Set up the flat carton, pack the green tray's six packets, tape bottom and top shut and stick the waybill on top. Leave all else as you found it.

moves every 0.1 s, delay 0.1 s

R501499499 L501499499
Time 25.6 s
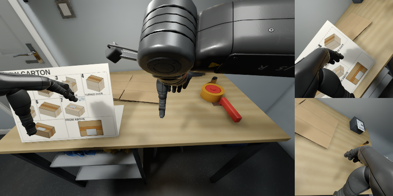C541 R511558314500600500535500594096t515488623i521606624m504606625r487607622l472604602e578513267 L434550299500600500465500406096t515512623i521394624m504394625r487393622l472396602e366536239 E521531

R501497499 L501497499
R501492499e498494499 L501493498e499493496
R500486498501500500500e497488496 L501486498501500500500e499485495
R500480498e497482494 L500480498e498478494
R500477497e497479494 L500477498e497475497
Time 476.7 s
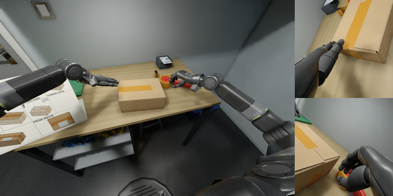C546 R540606383461587530452453574014t515532624i521561626m504562626r488562622l472564609e614586288 L444609361498600503449502414030t555396575i527356597m504347601r483355597l460377585e389555273 E483543

R510504520491517503500 L528513495515490491500
R510505520490517504500t500496500i500503500m500503500r500504500l500504500 L528513494515491491500
R511505521490518504500r500503500 L528513495516491491500
R511504521491518503500t500496500i500504500m500504500r500504500l500504500 L526513496515491492500
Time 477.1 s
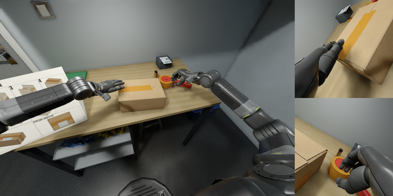C546 R545608392463589527473463589022t515528624i521565626m504565626r488566622l472568609e609590293 L456614360508597524462525411030t555396575i527356597m504347601r483355597l460377585e387566271 E483543

R510504520491517503500 L522511497512492494500
R510504520491517503500t501496500i500504500m500504500r500503500l500504500 L515506498509494496500
R511505520491517503500 L506502498505497498500
R511504520491517503500t500496500i500504500m500504500r500504500l500503500 L501500499
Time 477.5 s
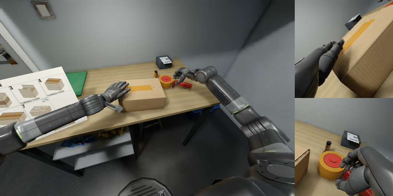C546 R549610399465591524494473596029t515525624i521569626m504569626r488569622l472571609e604592297 L464618360512592538472540413030t555396575i527356597m504347601r483355597l460377585e390577269 E483543

R510504520490517503500r500503500
R511504521490518503500t500497500i500504500m500504500r500504500l500504500
R511505521490518503500l500503500
R511505520491517503500t500496500i500503500m500503500r500504500l500504500
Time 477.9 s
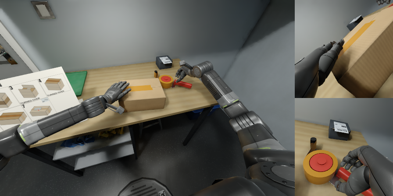C546 R553613407465592519518486597037t515521624i521573626m504573626r488573622l472575609e596592304 L464618360512591540473541413030t555396575i527356597m504347601r483355597l460377585e390579269 E483543

R511504520491517503500t500497500
R508503515493514502500
R504501508
hold
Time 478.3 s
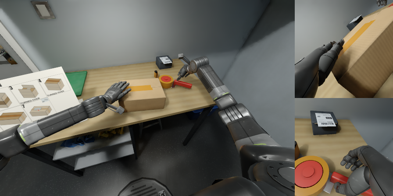C546 R558615415465592515540500592043t515518624i521576626m504576626r487577622l472579609e587590311 L464618360512591540473541413030t555396575i527356597m504347601r483355597l460377585e390579269 E483543

hold
R499498498
R499500498 L499500499
R499511499 L499504499
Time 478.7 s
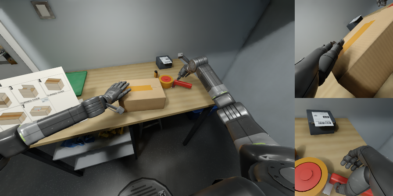C546 R558616416466593516541500591043t515518624i521576626m504576626r487577622l472579609e587590312 L464618360512591540473541413030t555396575i527356597m504347601r483355597l460377585e390579269 E483543

R499523500500499500500 L499509498
R499528499 L500512498
R500526499 L500514499
R500522499 L500513499
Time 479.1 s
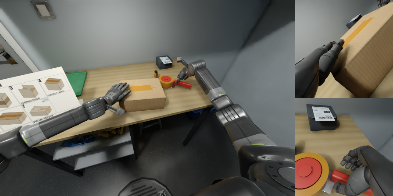C546 R558624416465593515540500591043t515518624i521576626m504576626r487577622l472579609e586593310 L464622359512591539473541413030t555396575i527356597m504347601r483355597l460377585e391582268 E483543

R499518499e499503499 L499512499
R499510499 L499508498m500501502
R500503499 Lm500501502
Li500502502r500502502
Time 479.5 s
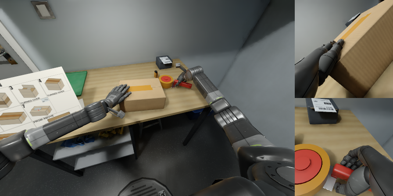C546 R558631416465593515540500591043t515518624i521576626m504576626r487577622l472579609e585594310 L464625360513590541473543414031t555396574i527355595m504345600r482354596l460377585e392584267 E483543

R499499499t500504500i500496500m500497500r500497500l500496500 Lm500503503r500502503
Rt500506500i500494500m500494500r500495500l500494500
Ri500494500r500495500l500494500 Li500503503m501503504
Rt500505500i500494500m500494500r500495500l500494500 Lm501503504
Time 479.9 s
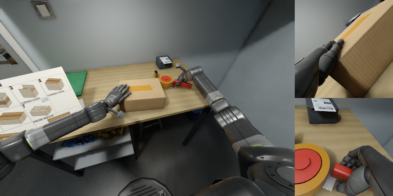C546 R558631416465593515540500591033t515523624i521571626m504571626r488573622l472573609e585594310 L464625360513590541473543414031t555396574i527355595m504345600r483354596l460377585e392584267 E483543

Rt500504500i500494500m500494500r500495500l500495500 Li499503503m501504505
Rt500504500i500494500m500494500r500495500l500495500 Lm500503504
Rt500504500i500493500m500494500r500495500l500495500 Lt501501501i499503504m500503504r499502502
Rt500505500i500493500m500494500r500495500l500495500 Lm500504505
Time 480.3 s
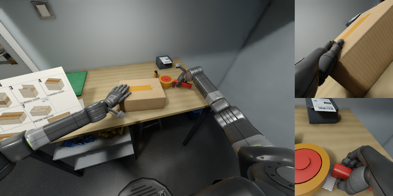C546 R558631416465593515540500591022t515527625i521564626m504564626r488567622l472567609e585594310 L464625360513590542473543414030t555396574i527356595m504345601r482354596l460377585e392584267 E483543

Rt500505500i500498500m500494500r500495500l501495500 Lm501506506r499502503
Rt500507498i499494498m500498499r500493500l501493500 Lm501507506r500503503
Rt502522492i499487495m500495497r500492500l500494500 Li500503504m501505505
Rt504535484i499479491m500491494 Li500503504m501504504r500504503
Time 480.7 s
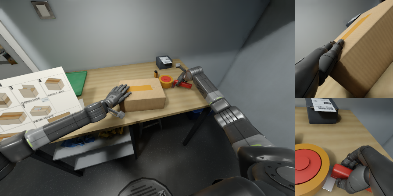C546 R558631416465593515540500591017t515529624i521561626m504561626r487560622l472560609e585594310 L464625360513590542473544414030t556396575i527356596m504346601r482355597l460377585e392584267 E483543

Rt505539481i499478491m500489495r501494498l500498500 Lr500503503
Rt505539481i499477490r501493497l501497499 Li500504504
Lr500504504
Lr500503504
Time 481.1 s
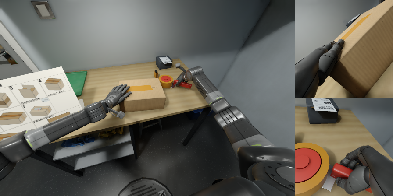C546 R558631416465593515540500591015t519529624i530559625m504559625r488557621l474559609e585594310 L464625360513590542473544414030t556396575i527356597m504346601r482355597l460377585e391584267 E483543

Rt500540481r500497499l499498500 Lm500504505r500503504
hold
R500490499499501504500
R501474499497503510500
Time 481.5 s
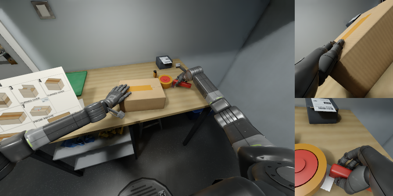C546 R558630416464592514541502591015t519528625i530558625m504559625r488556621l474560609e585593310 L464625360513590542473544414030t556396575i527356597m504346602r482355598l460377585e391584267 E483543

R504461499497504514500i490479490l500496499 Li499503503
R507458499499503513500i489478490m501495498r500497499 Lt500501500r500503503
R511461498502501510500t507538481m501498499 Lm500505505
R514465497506497505500i499476490m501496498l502498499
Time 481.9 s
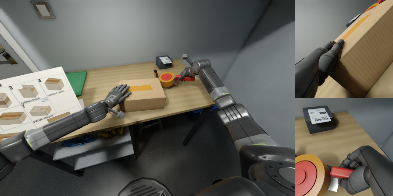C546 R559618416452586514544510589012t511531624i522560625m503557624r488553620l473558609e587591311 L464625360513590542473544414030t555396575i527357597m504346602r482355598l460377585e391585267 E483543

R518471497510494500500 Li500503504
R521476496512491496500 Lt500499500
R523479496514490493500t510537482i498475489r500499500l501500500
R523480495515489492500 Lt499499500
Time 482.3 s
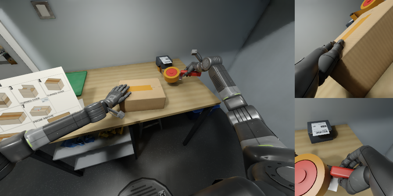C546 R568607415453585522534494594012t511531623i521561626m503557624r488552620l473558608e596589306 L464625360513590542473544414030t556396574i527356597m504347602r482355598l460377585e391584267 E483543

R521482495515489492500t511537482l500501500 Lt499500500i500503503
R518484494515489493500 Lt501500500m501505505
R515486494515489492500 Lt501500500
R513488493515489492500
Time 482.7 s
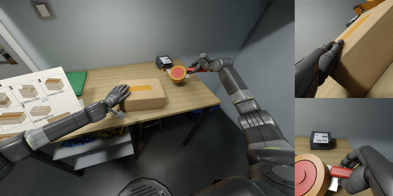C546 R576602414459585533517472594012t512531624i523561626m504557624r488551620l473559609e603588300 L464625360513590542473544414030t556396574i527356597m504347601r482355597l460377585e391584267 E483543

R511489492515489492500t511538481l500499500 Lm501505506
R509490492515489493500 Lt501501500
R508491491515489492500 Lt501500500
R506493491515489492500 Lt499500500
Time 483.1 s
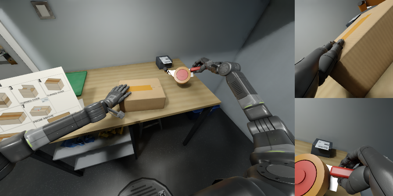C546 R580599412463582543501454589012t512531624i523561626m504557624r488551620l473559609e607588295 L464625360513590542473544414030t556396574i527356597m504346602r482355597l460377585e391584267 E483543

R505494491515490492500t512538481i497474488m501496498r500499500l500499500 Lt499500500
R503495491515489492500
R502495490515489492500 Li500504504
R500495489514489492500t513538481i500476490r500501500l500499500 Lt501500500
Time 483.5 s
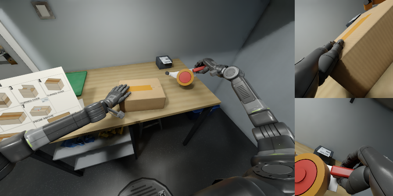C546 R582597409466577554482438576013t512531624i519561626m504557625r488551620l472558609e610590290 L464625360513590542473544414030t555396574i527356597m504346602r482355597l460377585e391584267 E483543

R499495488514489492500 Lt502501501
R498494487515489492500
R497495486515489492500i502476490r500499500l501499500 Lt499500501
R495494485515488492500
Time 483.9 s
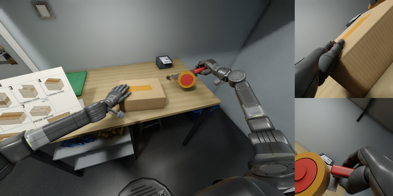C546 R582595405466568565462427556013t513531624i517562626m504557625r488552620l472557609e607598286 L464625360513590542473544414030t556397575i527357597m504346602r482355598l460377585e391584267 E483543

R493494484515488491500 Lt499499500
R491493483515489491500
R490493482514489492500r500501500l500499500 Lr501502503
R489492481514489492500 Lt497499500
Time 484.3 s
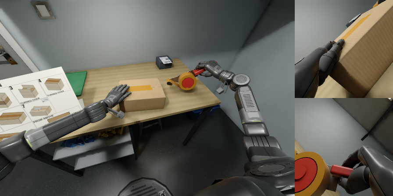C546 R579593399463558572445423534013t514531624i517562626m504557625r488551620l472557609e604604284 L464625360513590542473544414030t556396574i527357597m504346602r482355597l460377585e391584267 E483543

R489492481515489492500 Li499504504
R488493481515489491500t511537481r500499500l499499500 Lt501500500m500506506r500503503
R491494485511491493500 Lr500504504
R494495491506495497500 Li499504505r500503503
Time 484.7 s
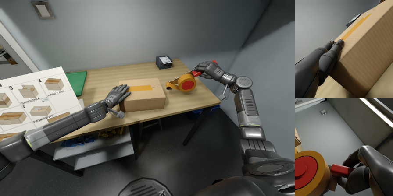C546 R575591392459548577433426510013t516532623i517563626m504558625r488551620l471556609e601607283 L464625360513590542473544414029t556396574i527357597m504347602r482355598l460377585e391585267 E483543

Rt509536482i503474489r500501500l501500500 Lt501500500r500502502
hold
Rt507535483 Li500503504
Rr500499500
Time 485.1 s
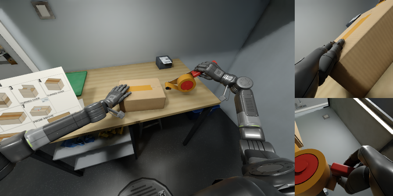C546 R574590392458547578433427508013t517533623i515563626m504558625r488552620l472556609e601607283 L464625360513590542473544414030t557396574i526357597m504347602r482355598l460377585e391585267 E483543

hold
R497502499500498501500 L499507498i500505505
R492508500500495502500t506535483i504473489r500501500l501499500 L499508498t499500500
R488514501500493502500 L499509498m501505506
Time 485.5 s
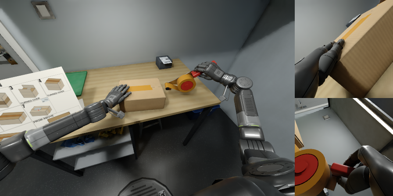C546 R573592392455547576433426506013t517532623i518563626m504558625r488551620l472556609e600608284 L464625361513590542473544414029t556396574i527357597m504347602r482355598l460377585e391585267 E483543

R486516502500493502500 L499510497i500503503
R487515502500494503500t503536483m500497499r500499500 Li500504504
R487511501499495504500 Lt499500501
R489505500499496506500t503537482m500499500 Lm501505505
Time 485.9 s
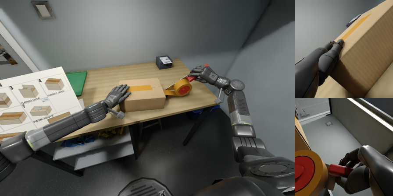C546 R568598393447545572435424500012t518531624i526561626m504556624r488551620l474557609e596609287 L464625360513590542473545415030t554396574i527356596m504346601r482355597l460377585e391585267 E483543

R491500499499498508500r500501500
R493496498499499509500e495504499 Lt501500501
R495491498499500508500 Lm501506506
R496491498499500506500i494479490m500501500r500499500l499494498
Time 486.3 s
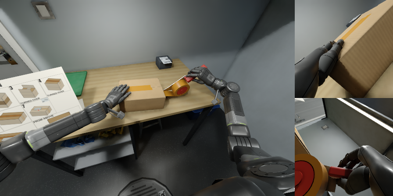C546 R565598393442541571442419500013t515528624i525558625m505555624r488552620l474559610e593610288 L464625360513590543474545414030t555396574i526356596m504346601r482355597l460377585e391585267 E483543

R497493499 Lt502501501r501503503
Rt508541481i493482491m500495496l499494499 Lm501506507
Ri490483491r500501500l498496499
Lt502501501
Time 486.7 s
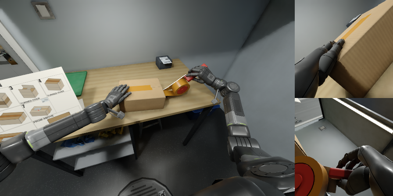C546 R565597392441540571444417500013t512528624i520557625m504555623r488551620l472559610e593610288 L464625360513590542474544414030t556396574i527356596m504346601r482355597l460377585e391585267 E483543

Rt511541481i500482492m500496498l502495499 Lt500501501r501503504
R498498503t512541481i502483493r500499500l502496499 Li500504505m501507507
R497496505499500501500 Lt501501501
R490486504500500496500t511541481i498482492 Lt499500501
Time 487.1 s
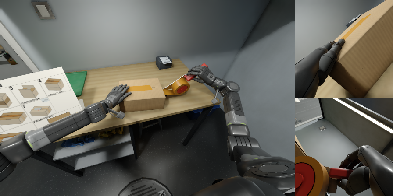C546 R565597393441540571444417500013t513528624i521558625m504555623r488552620l473560609e593610288 L464625360513590543474545414031t557397574i527356597m504346602r482355597l460377585e391585267 E483543

R485475500501500491500r500501500l500496499 Lt499500501
R481467497502500487500 Lt500501500i500504504
R480466496502500486500 Lt499500500
R479466496502500486500t512541481i500482493r501499500 Lr500503503
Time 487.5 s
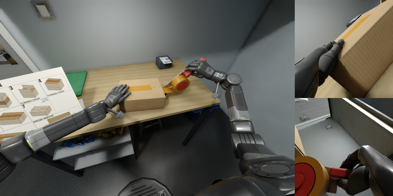C546 R559587394449548571430429498014t513528624i519558625m504555623r488552620l472559609e598605290 L464625360513589543473545415030t555396574i527356597m505347602r483355597l460377585e391585267 E483543

R477468496502500485500 Lt502501500
R474469496502500483500 Lt501501500
R471470495503500482500
R470471495503500482500t512541480l499497499 Lt503501501
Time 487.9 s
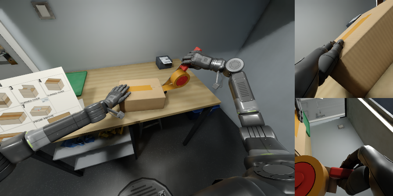C546 R551576392463557573414449496014t513528624i519558625m504556623r488551621l472559609e604595295 L464625360513590543473545415030t554396574i527356597m505347602r483355597l460377585e391585267 E483543

R470474494503500482500 Lt505501501
R469478494502500482500 Lt503501501
R467483494502500481500 Lt499500501m500507507
R466486495503500482500
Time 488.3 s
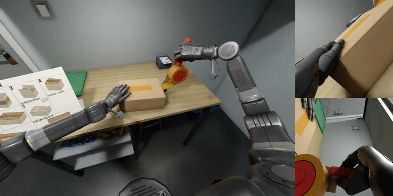C546 R540568391479563575403474495013t514529624i519559626m504556624r488551621l472558608e604584302 L464625360513590543473545414030t557396574i527356597m504347602r482355597l460377585e391585267 E483543

R466486495503499482500 Li500504505
R465488494503499481500t510539481i500480491m501494497
R465491494503500481500
R464494494503500481500 Li500503504m501507508
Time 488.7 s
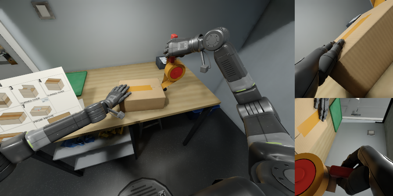C546 R529565389494563578400499494013t515530624i518560626m504556624r488551621l471558608e598579310 L464625360513589543473545415030t556396574i526356597m504347602r482355597l460377585e391585267 E483543

R464495494502500481500 Lt500500501i500503503
R464496494502500481500 Li500504504
R463496494503500481500 Li500505505r500504504
R462497494503499482500t508538483i502478491m501492496 Lt498500500i501504503
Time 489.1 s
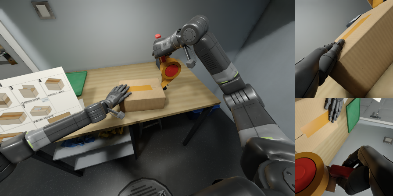C546 R517564388512559580404526495013t516530624i517561626m504557624r488551621l471557608e587572319 L464625360513589543473545415030t556396575i526357598m504347602r482355598l460377585e391585267 E483543

R462498494502499484500 Lt500501500r500503503
R462501494501500488500 Lt499500500m501506506
R462501494501500493500 L499510497t501500500i500503502
R461502494500500497500 Lt503501500i500503502
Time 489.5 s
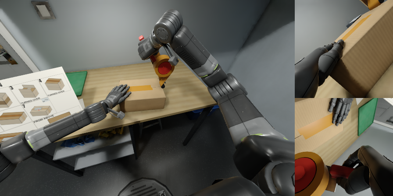C546 R503563386523552582411546496013t515530624i517561626m504557624r488551621l471557608e573566326 L464625361514589543473545415029t555396575i527357598m504347603r482356598l460377585e392585267 E483543

R462502494499500499500 Lt502500500i500502501
R463502494t507537482i503476490m500491495 Lt499500500i500501500r501503503
R464501494500499500500 Lt499499500i501500499
R463502494 Li501500498m501506506
